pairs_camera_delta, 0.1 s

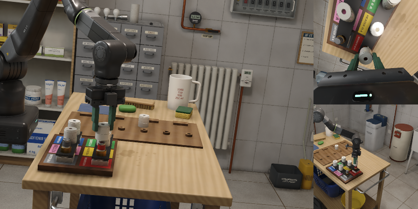R -162 66 1573, -10 96 25, 85 -4 53, 40. Base. Camera 1447, 10 -96 -24

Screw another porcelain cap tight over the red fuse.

position x=-1 y=+23 z=-2 rotation rx=+0.3 ry=-1.7 rz=-0.2 grip=-10
